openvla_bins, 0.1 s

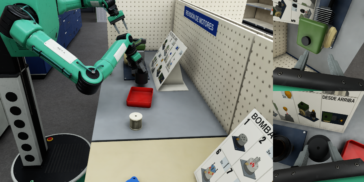R 30 -138 1313, 46 65 61, 44 43 -79, 50. L -100 -434 1551, 41 74 53, -90 44 8, 52. Base. Camera 614, 1 -88 -47

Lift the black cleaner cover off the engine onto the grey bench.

128 133 131 128 128 128 94 128 128 128 128 128 128 121 128 128 128
